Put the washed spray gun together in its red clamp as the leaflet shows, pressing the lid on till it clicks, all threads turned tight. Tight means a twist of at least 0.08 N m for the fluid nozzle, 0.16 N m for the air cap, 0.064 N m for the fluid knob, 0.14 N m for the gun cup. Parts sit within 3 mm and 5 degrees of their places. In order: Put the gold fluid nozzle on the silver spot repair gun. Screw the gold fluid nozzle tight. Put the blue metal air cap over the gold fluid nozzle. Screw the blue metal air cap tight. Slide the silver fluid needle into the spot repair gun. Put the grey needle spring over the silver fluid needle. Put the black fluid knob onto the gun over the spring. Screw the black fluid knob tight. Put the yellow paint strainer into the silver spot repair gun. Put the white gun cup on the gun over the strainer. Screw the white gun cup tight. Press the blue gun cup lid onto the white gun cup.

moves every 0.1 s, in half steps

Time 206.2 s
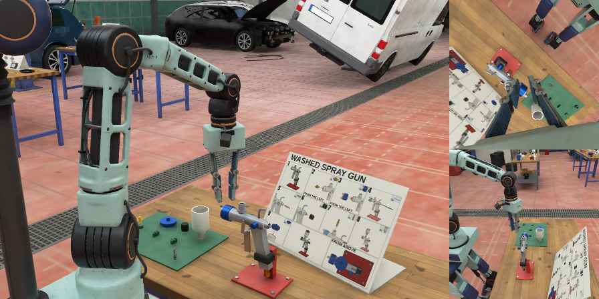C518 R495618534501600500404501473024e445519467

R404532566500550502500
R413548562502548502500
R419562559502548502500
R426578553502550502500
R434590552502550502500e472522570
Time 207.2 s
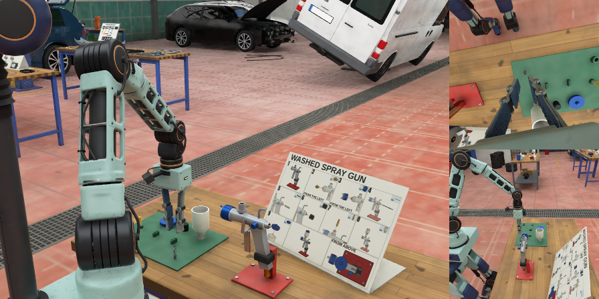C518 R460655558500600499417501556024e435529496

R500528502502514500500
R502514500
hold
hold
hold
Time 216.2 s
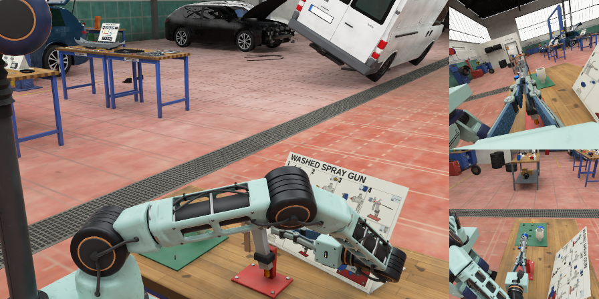C518 R534637522421500561561500579008e527585448

R500500500
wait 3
R498500502
R497500503
R497500503
R497500503
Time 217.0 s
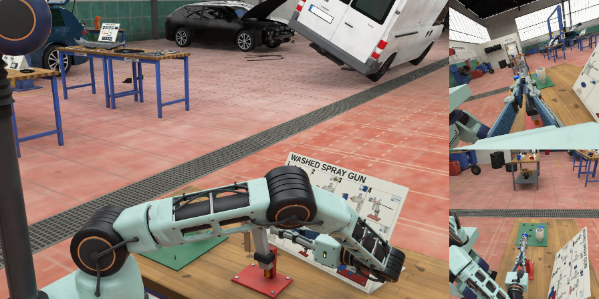C518 R533637522421500561561500579008e527584448

R497500503
R495500503
R497500503
R497500503
R497500503
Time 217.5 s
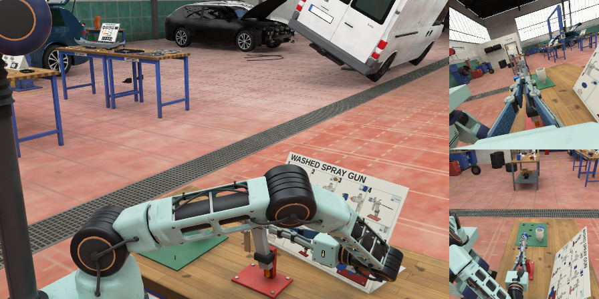C518 R532637523421500561561500579008e527584448

R497500503
R497500503
R497500503
R497500503
R497500503
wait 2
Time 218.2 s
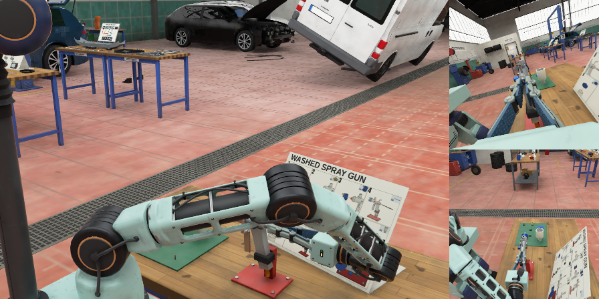C518 R531637523421500561561500579008e527583448

R497500505
R495500503
hold
hold
R497498503
hold
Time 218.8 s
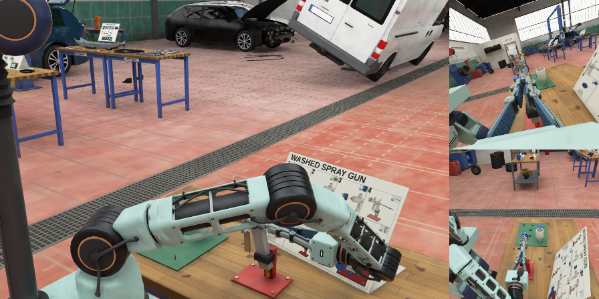C518 R531637523421500561561500579008e527583448

R497498505
R497498507
R497500507
hold
R499502506
R497502505
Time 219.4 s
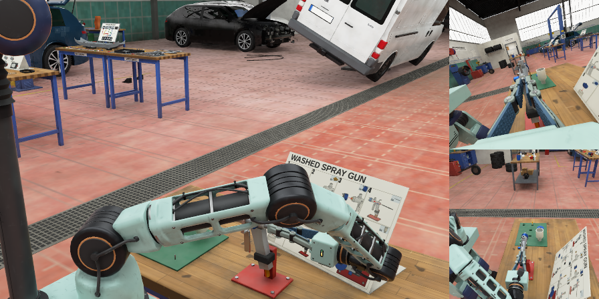C518 R531637523421500561561500579008e527584449

R497504505
hold
R497502503
R496502501
R494500501
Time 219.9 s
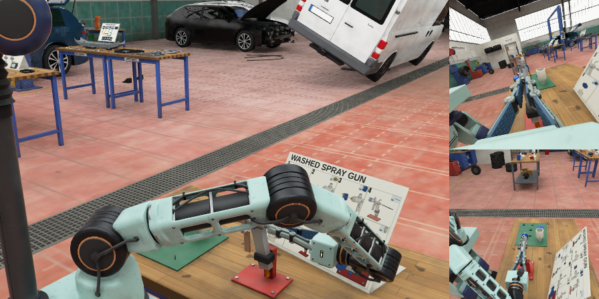C518 R531638523421500561561500579008e527584448

hold
R494496501
hold
R497494503
hold
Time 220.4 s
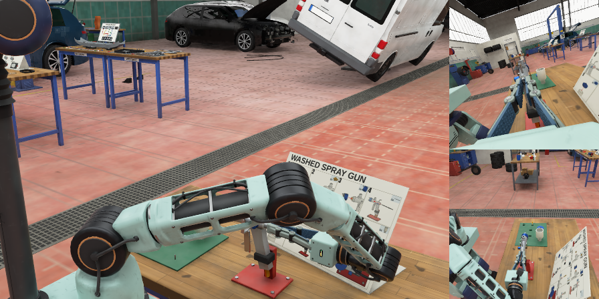C518 R531637523421500561561501579008e527583448

R497496505
R497494507
R500494508
R500496510
hold
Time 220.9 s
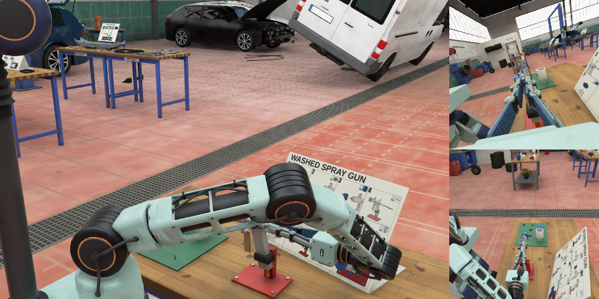C518 R531637523420501560560501580008e527583449

R499498506
R497500505502502500500
R497502503
R495502503
R494502501
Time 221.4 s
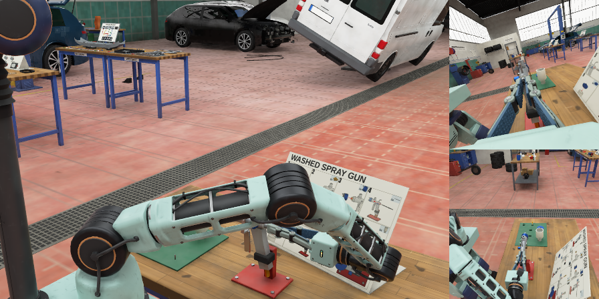C518 R531637523421500561561500579008e527583448

hold
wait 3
R497502503
R497504503
R497504505
R497504503
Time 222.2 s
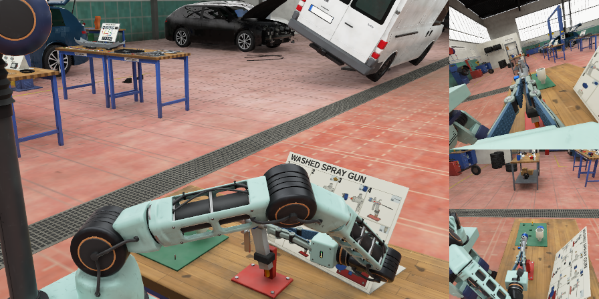C518 R531638523421500561561500579008e527583448

R497504503
R497506503
R495508503
R494510501
hold
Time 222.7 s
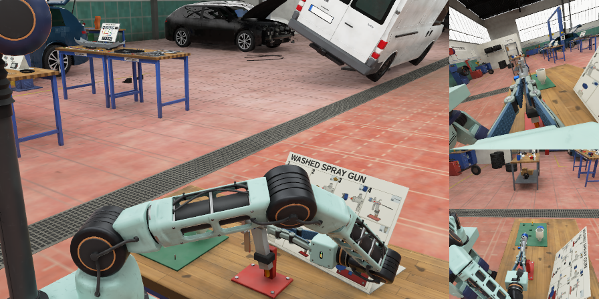C518 R531638523421499561561499579008e527584448

R496504501
R496502501500498500500
R497500503
R498498500500500502500
R500498500
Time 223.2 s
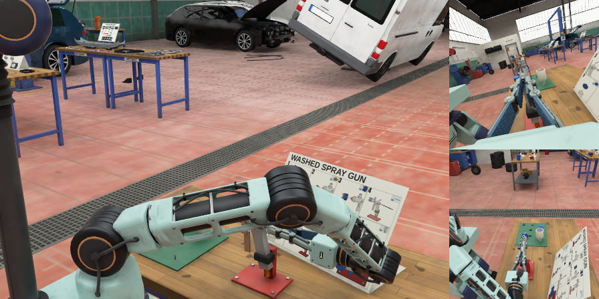C518 R531638523421499561561499579008e527584448

R502498500
R500498500
R498500500
R497500503
R497500503
hold
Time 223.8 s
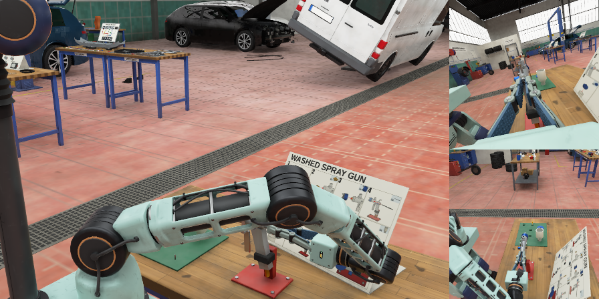C518 R531637523421499561561499579008e527584448

R494498501
R491494498
R491494496
R491494498
R491492498
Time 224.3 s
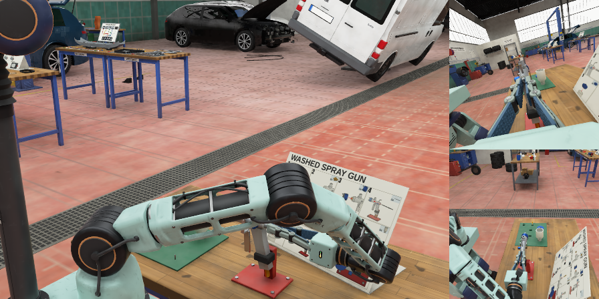C518 R531637523422499562562500578008e527583447

R498498498500500500500
hold
hold
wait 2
R500500500500500500500
hold
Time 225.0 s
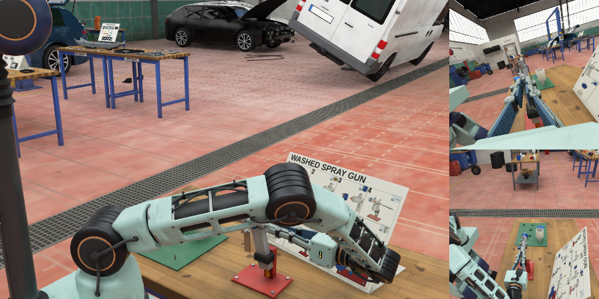C518 R531637523422499562562500578008e526583447

hold
hold
hold
R500500500500500500522
hold
hold
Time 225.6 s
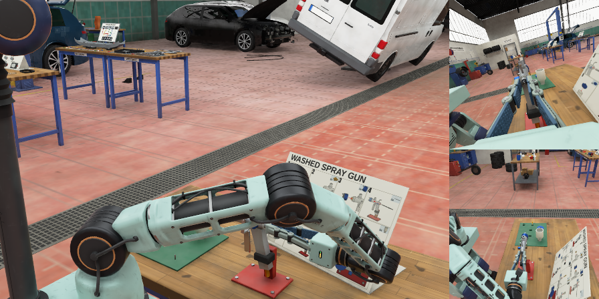C518 R531637523422499562562500578021e527583447

hold
hold
hold
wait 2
R503498495500498500500
R510494490502496498500
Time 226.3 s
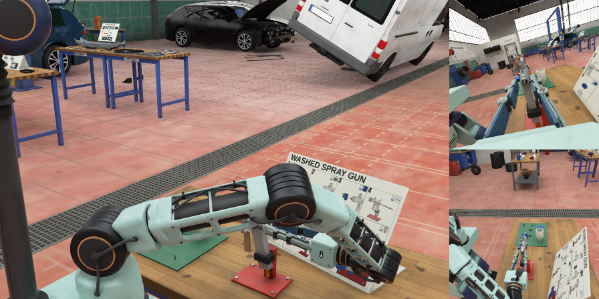C518 R532637522421500562562500579030e527583447

R516486488502496491500
R518472488504498483512
R516448488511498467500
R507428494518494451500
R488422511520488434500
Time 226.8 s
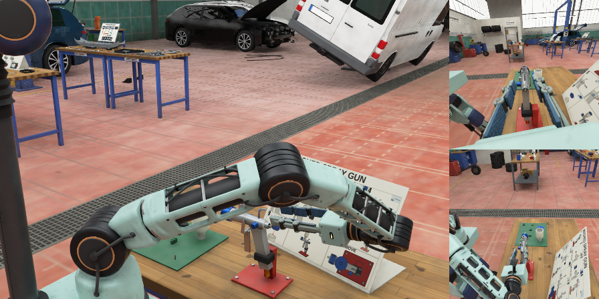C518 R535625520421517559554474580042e523572446

R468422530521482421500
R449438546520476416500
R435460558516470416500
R427480567513462419500
R421490577509456420500e398414541
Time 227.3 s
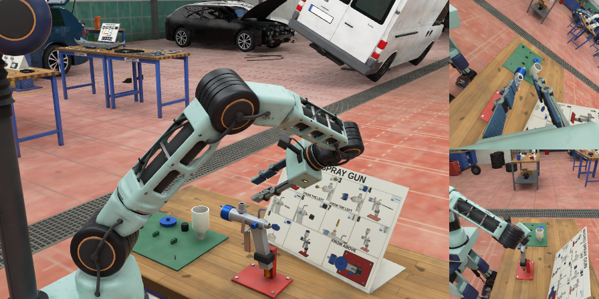C518 R518613534439564546495439579042e499540452

R417492580503450423500e399428545
R417492578498446427500e403442550
R419496577495442431500
R419500579492438438500
R423510585492434446500
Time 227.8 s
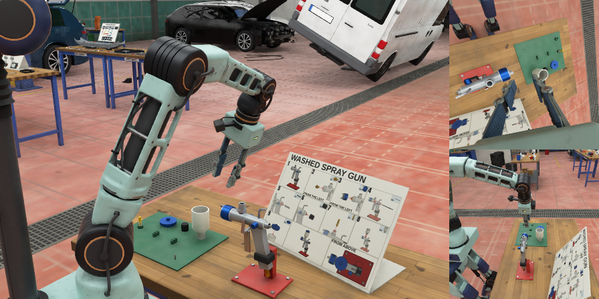C518 R495613556474595519423468555042e476526466

R429524587494432456500
R436540590499430467500
R436552592501428477500
R441560593500426482500
R441566595500424484500e526564601
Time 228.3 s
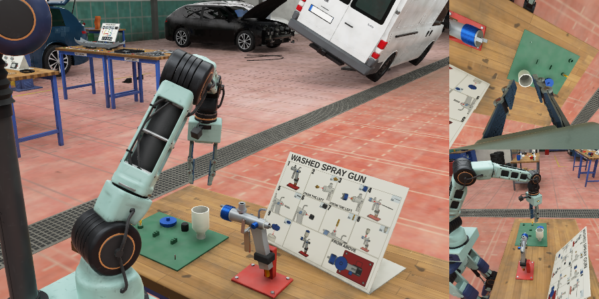C518 R478625580492600506401492492042e479535489

R443568595499426486500
R444568590499428488500
R452570578498436490500
R459578566498444492500
R474586547499462494500
